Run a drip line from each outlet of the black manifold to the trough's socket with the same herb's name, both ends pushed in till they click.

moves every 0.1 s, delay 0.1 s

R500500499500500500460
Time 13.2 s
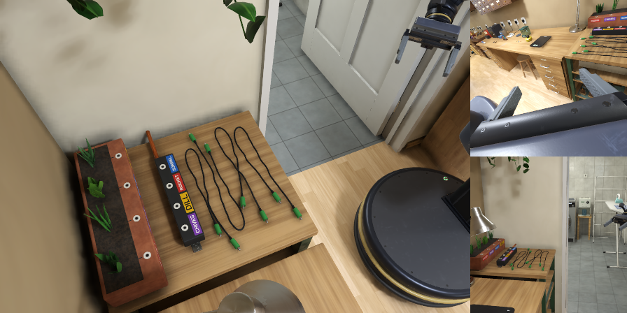C556 R620667430460536416410502543110e670578437

R499500496502497503460
R498500490505493506460
R497500484508488510460
R497500479511484514460
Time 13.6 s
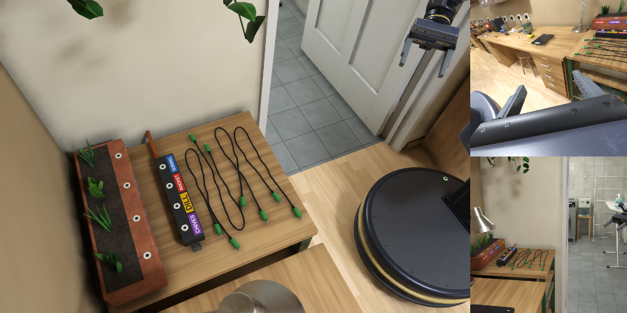C556 R619667427464538415407494537084e670578436

R496500477512482516460
R496500476511481517460
R496501476510481517462
R496501477509481517500
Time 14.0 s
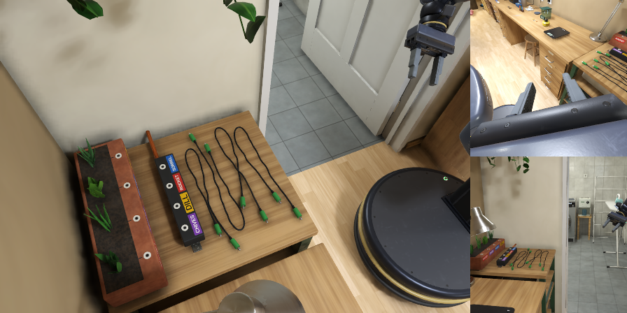C556 R617667416479546414407464503044e667575427

R496501477509480517500
R496501476509480517500
R496501477508480517500
R496502477507479518500
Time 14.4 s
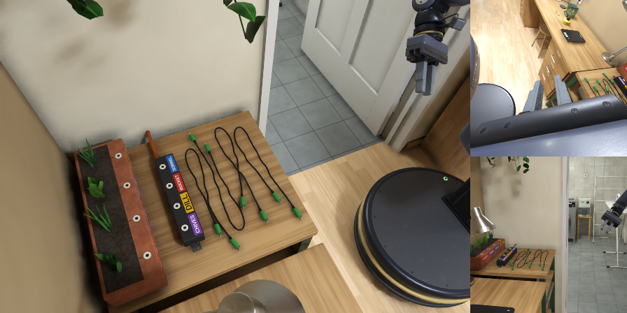C556 R615668407491553416420445475024e665574422

R496502477506479518500
R496502476505479518500
R496502477505479517500
R496502477505478517500
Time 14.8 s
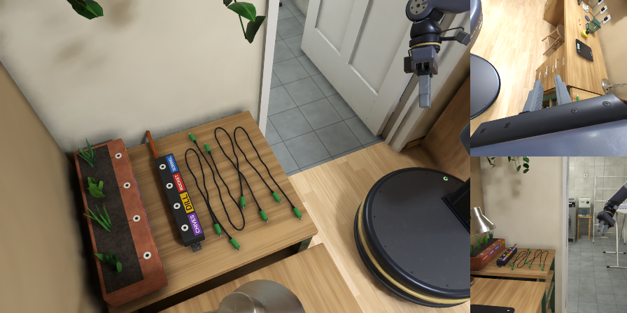C556 R613669396502559420449431448024e664573416

R496502477504477518500
R496503477503477518500
R496503477503477517500
R496503477502477517500
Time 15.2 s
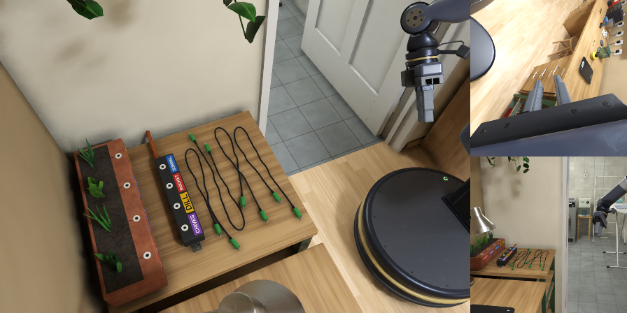C556 R611670386512566426490427433024e662573410

R496503478501477517500
R496504478501476517500
R496504477501476516500
R496504477501476516500
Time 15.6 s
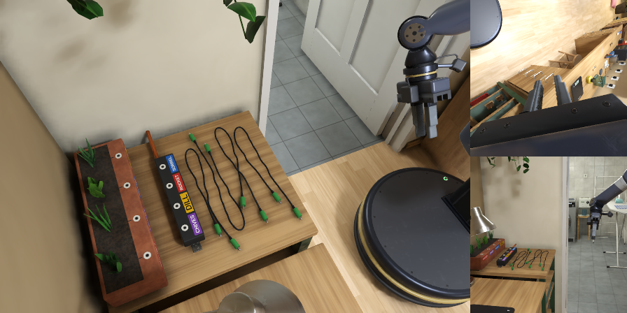C556 R609672376520572434533431435024e660573405

R496504478500476516500
R496504478499475516500
R496504477499475516500
R496504478498475516500
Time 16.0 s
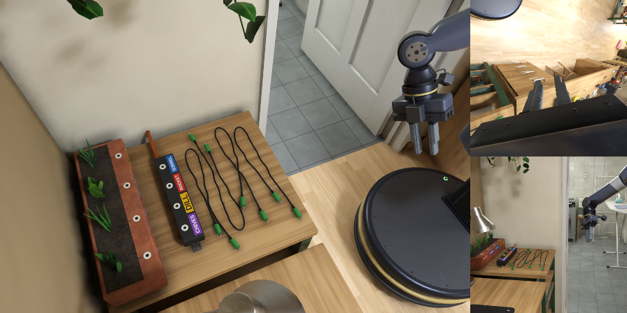C556 R607674365526579444573446458024e657574398

R496504478498475515500
R496505478498474515500
R496505477498474515500
R496505478498474515500
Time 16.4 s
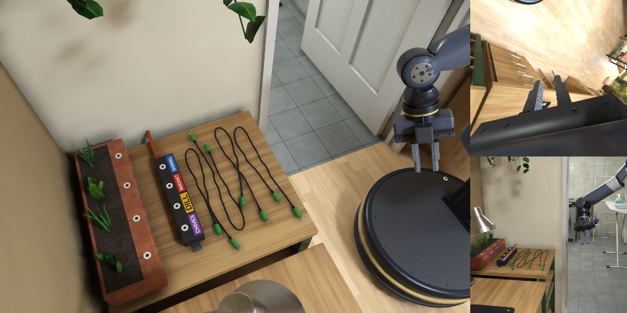C556 R605676356528583451592462488024e655575394

R496505478497474514500
R496506478497473514500
R496506479497473514500
R497505481497472513500
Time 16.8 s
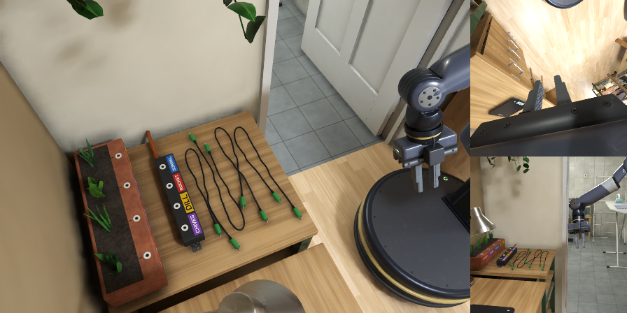C556 R603678346527587459595483527024e653576388

R498504485497476511500
R498503488497480510500
R499501493498487507500
hold
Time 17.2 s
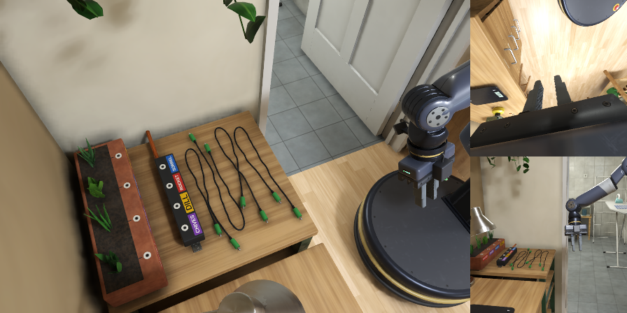C556 R602680339526590465582499558024e652578383

R501500501499499500500
hold
hold
R500499501
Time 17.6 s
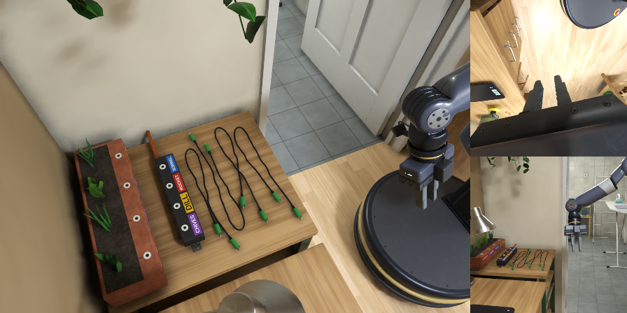C556 R602680339526590465580500560024e651578383

hold
B501499500
B505496500
B514491500
B524484501
B533478501
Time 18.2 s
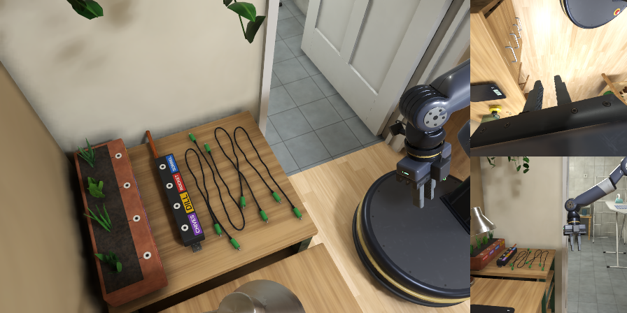C556 R600680340526590465580500560024e648578384

B539473501
B546469501
B550465501
B554463501
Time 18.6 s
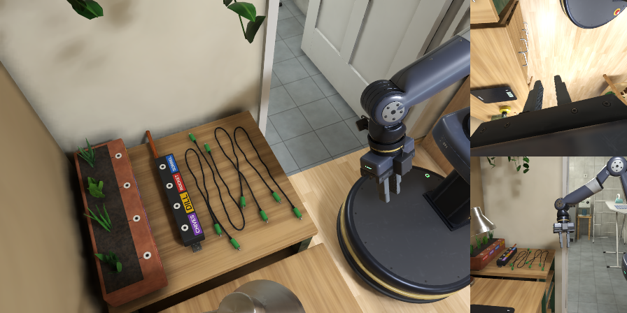C556 R580680344526590465580500560024e629578388

B554463501
B555463501
B552464501
B548467501
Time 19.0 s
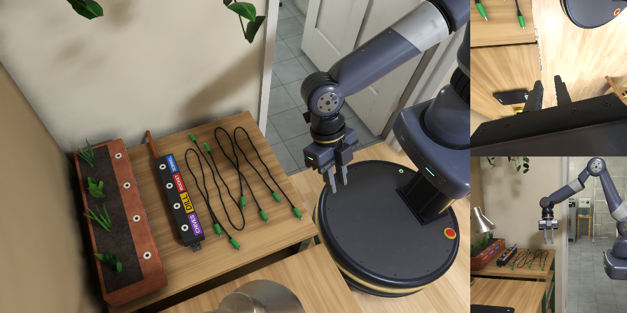C556 R552680350527590465580500560024e601578394

B544470501
B538474501
R502499500 B529480501
B521486500
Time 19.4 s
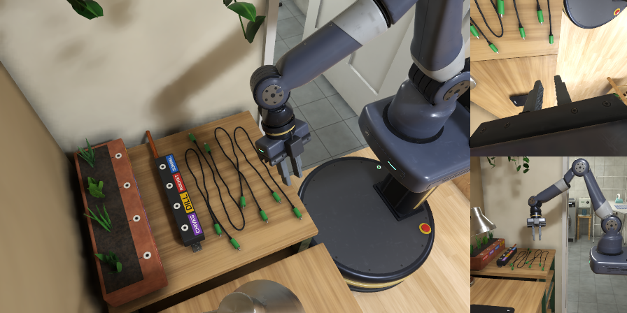C556 R529681354527590465580500560024e579578398

B511493500
hold
hold
hold
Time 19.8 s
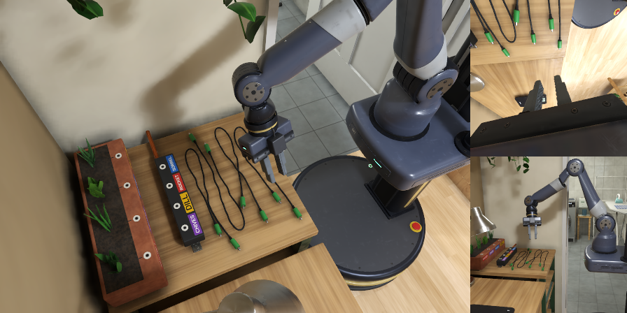C556 R523680355527590465580500560024e572578400

hold
hold
hold
R492506494
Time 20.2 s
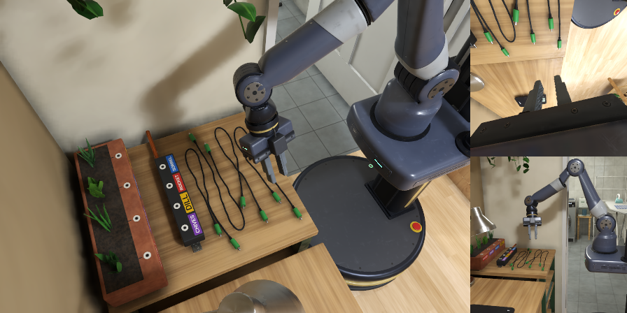C556 R523680355527590465580500560024e572578400

R482513487
R474521482499500499500
R470525479
R469529477499500500500
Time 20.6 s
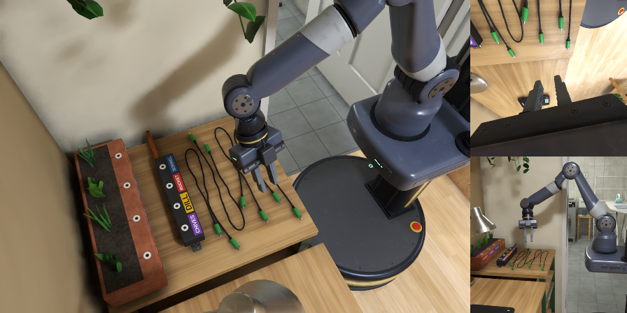C556 R514687349528589464580499560024e560587394

R470531478498500500500
R471534480
R474536482
R481536486499501500500
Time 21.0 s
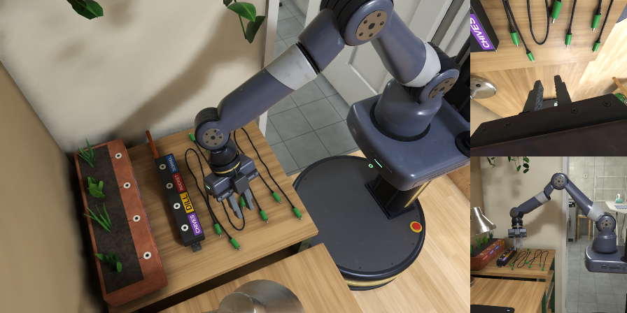C556 R503700341529589463579500561024e550599389

R486535490
R492528495498500500500
R497520498
R499511501
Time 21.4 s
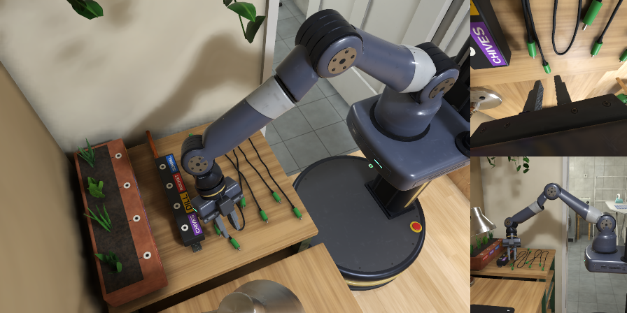C556 R496714336529588462580500561024e542612385

hold
R501499501
hold
hold
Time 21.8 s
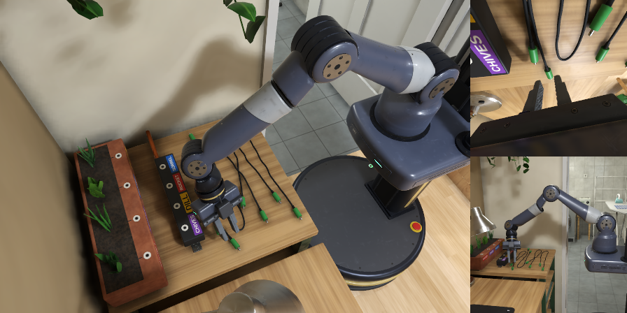C556 R496717336529588461580500561024e541614384

hold
hold
R501498501
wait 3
R503503498
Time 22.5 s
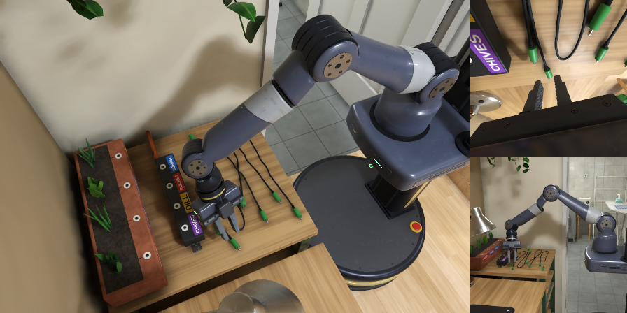C556 R496717336529588461580501561024e541613385

R506508495500501500500
R507512494
R505512495500502500500
R503511497
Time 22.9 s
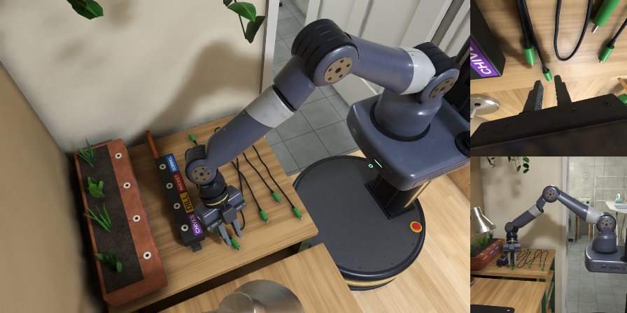C556 R498722333528588461581500559024e540615383

R502509499500501500500
R501506500
hold
R501500501
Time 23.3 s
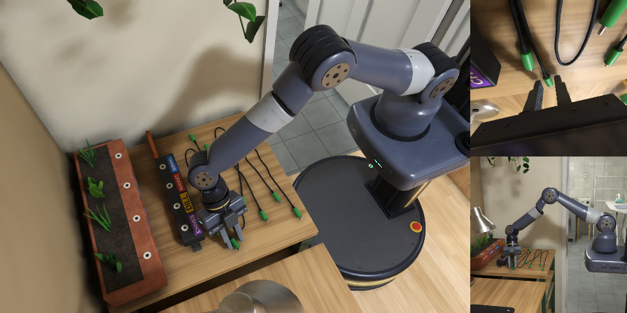C556 R498725333528588461581500558024e540617382

hold
hold
R500499500
hold
R501501501
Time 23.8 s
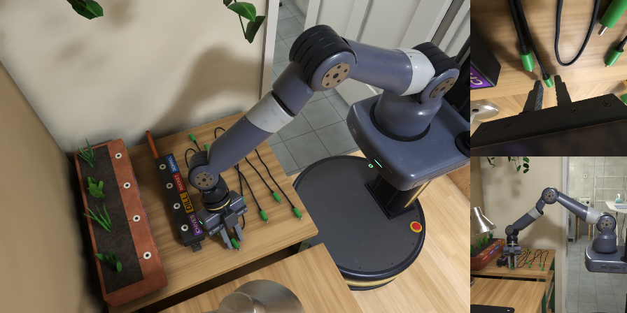C556 R498725333528588461581500558024e540617382

R501503501
R500504501
R500503500
R501503501
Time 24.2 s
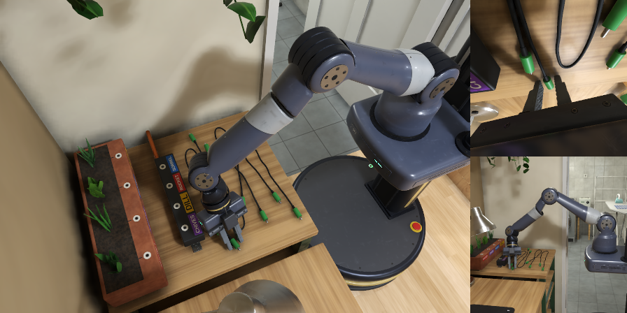C556 R498726333528588461581500558024e539618382

R501499501
hold
hold
hold
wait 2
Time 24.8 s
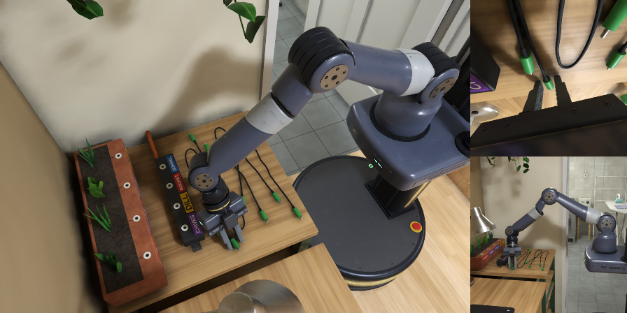C556 R499726333528588461581500558024e539618382

hold
R501500500500500500476
hold
R501500501
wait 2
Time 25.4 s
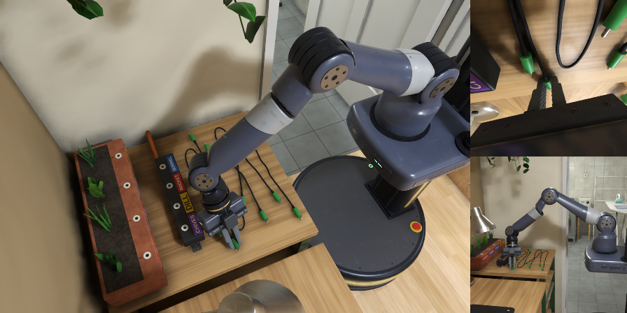C556 R498726333528588461581500558012e539618382

hold
R500486501503498504500
R499471502506496509500
R495456503509494514500
R490450506511493517500
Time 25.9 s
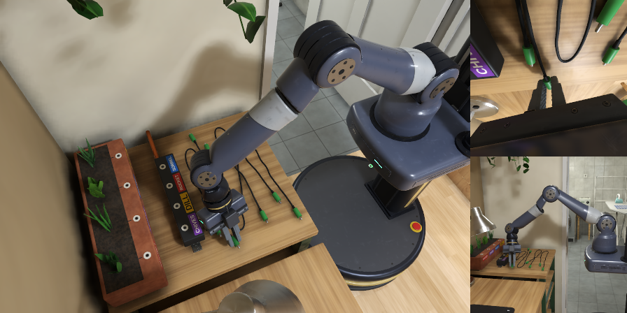C556 R498720333523591465579503561012e543612381

R484448508511493518500
R477452511511493517500
R468459515511492517500
R462466519511492518500
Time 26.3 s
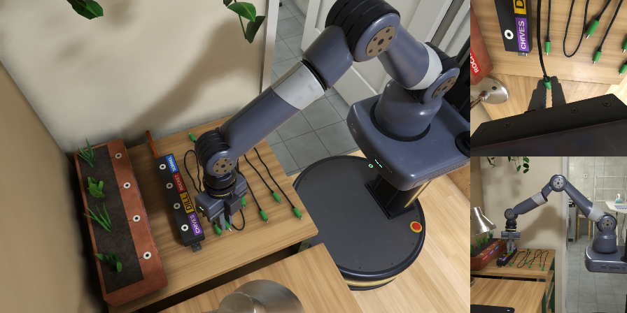C556 R490697337499599484569512571012e555596382

R456475522512492518500
R453483523512492518500
R451491523511492518500
R451497524511492518500
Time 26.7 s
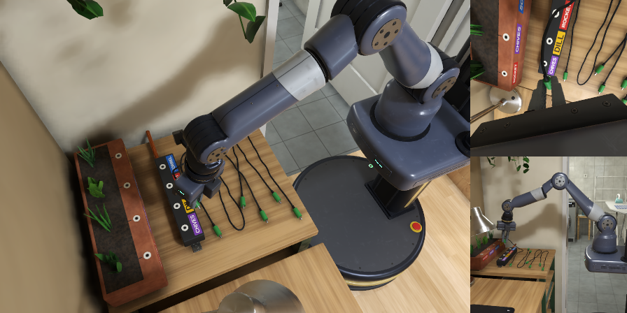C556 R473688345477597498558515580012e555596383

R451501524511493519500
R451504524511493519500
R451507523511492518500
R451510523511492518500
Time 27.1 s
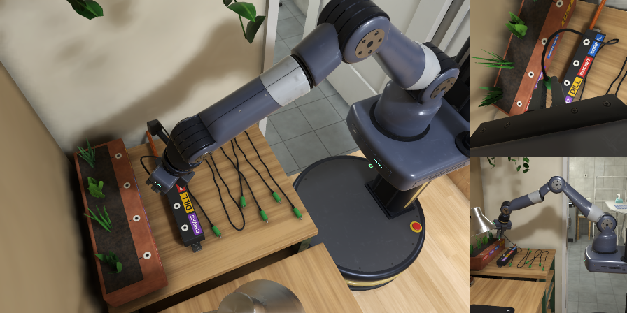C556 R451687355452587510545515588012e549602384

R458514521511492519500
R467517517511492519500
R478518511512492518500
R487516506511492518500
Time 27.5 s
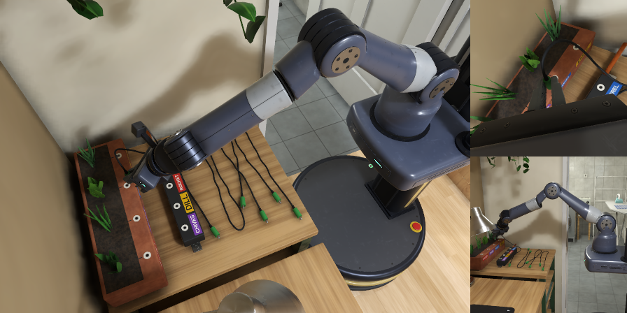C556 R433693364429569516531509595012e542611384

R495513502509493515500
R499509500507494511500
R500504500504497507500
hold
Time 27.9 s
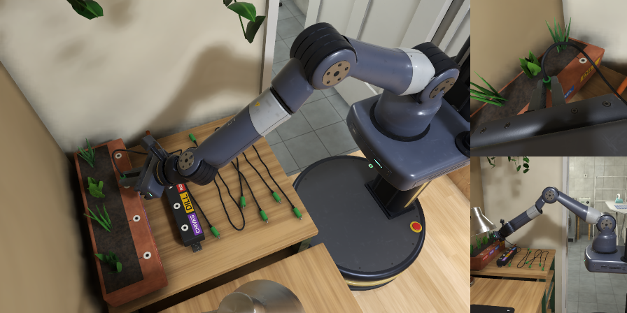C556 R429698365415549517520501598012e540616382

hold
hold
hold
hold
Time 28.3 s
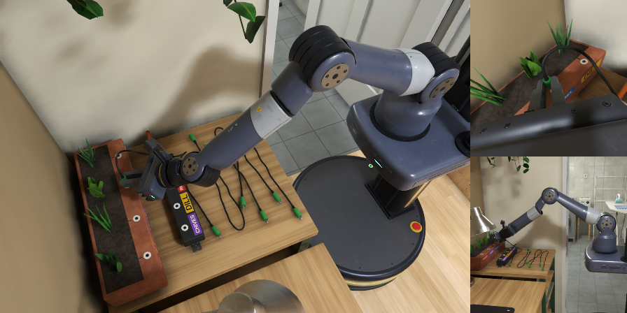C556 R429699365413547517519501598012e540617382

hold
hold
hold
hold
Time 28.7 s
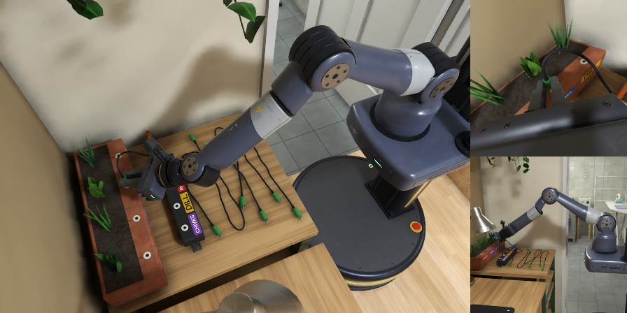C556 R429699365413547517519501598012e540617382

hold
hold
hold
hold
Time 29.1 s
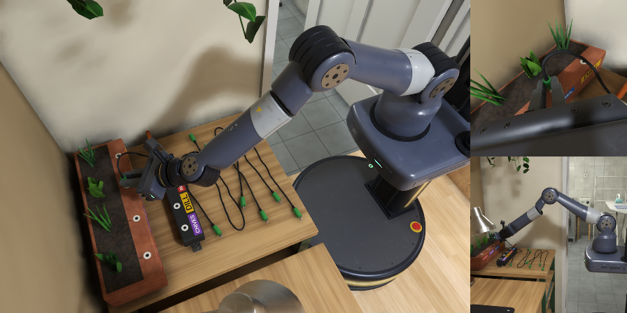C556 R429699365413547517519501598012e540617382

hold
hold
hold
hold
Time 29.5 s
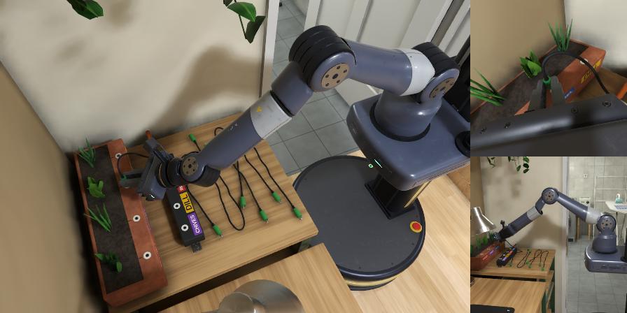C556 R429699365413547517519501598012e540617382

hold
hold
R500500502
R499501504
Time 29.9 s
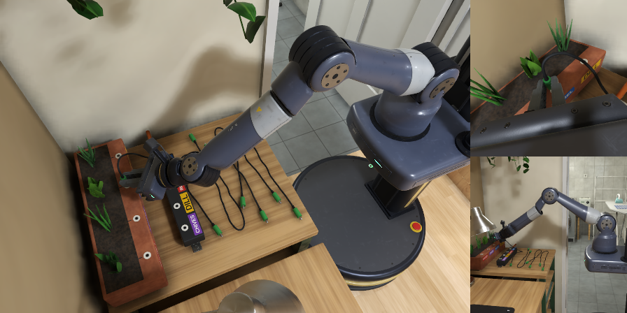C556 R429699365413547517519501598012e540617382

R499501504
hold
hold
R500503500
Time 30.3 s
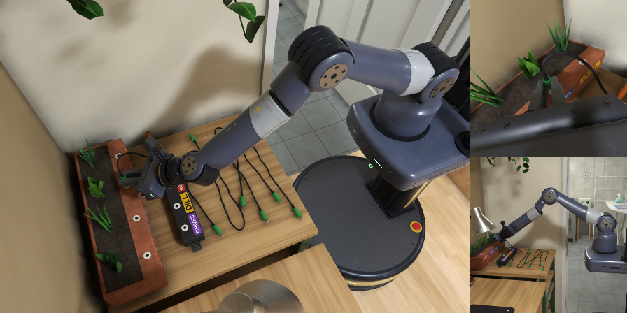C556 R429699366413547517519501598012e539618382

R500507500
R500508501
R501506501
R501507501
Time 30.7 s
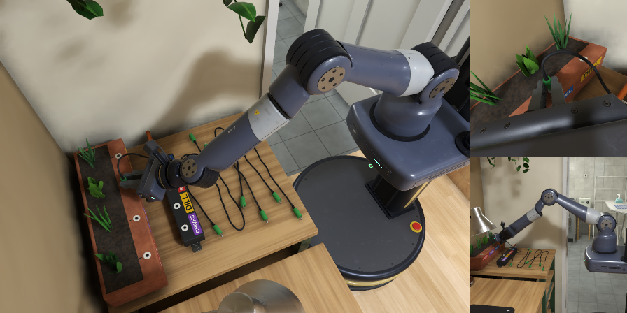C556 R428702366413547517519501598012e538619382

R502510501
R502513501
R501515501
R501512501
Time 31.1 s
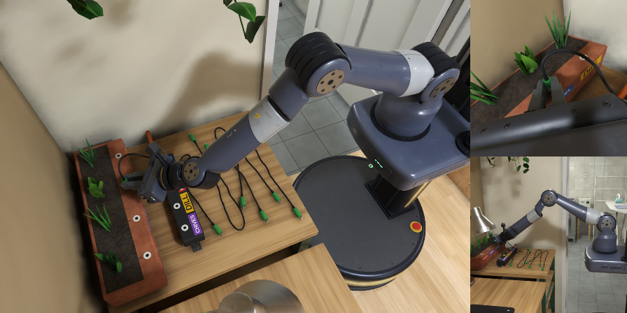C556 R429703366413546517519501598012e538621382

R501512501
hold
hold
R501507501
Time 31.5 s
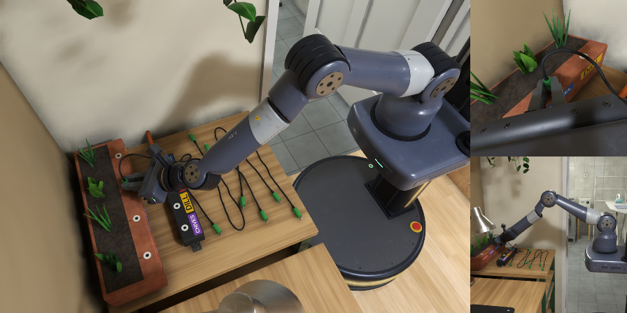C556 R429704366412544517519501598012e538622381

R500504501
R500502501
R500502501500499498512
hold
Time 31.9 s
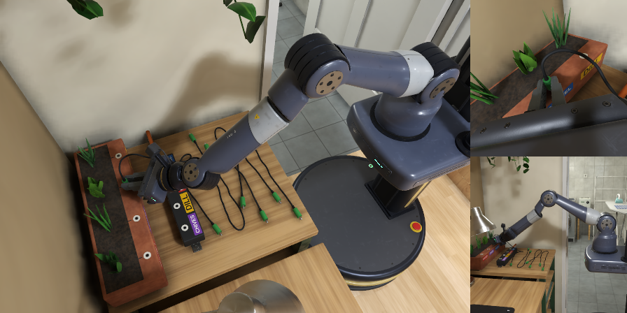C556 R429704366413546517519501598012e538621382

R500502501500500499500
hold
hold
hold
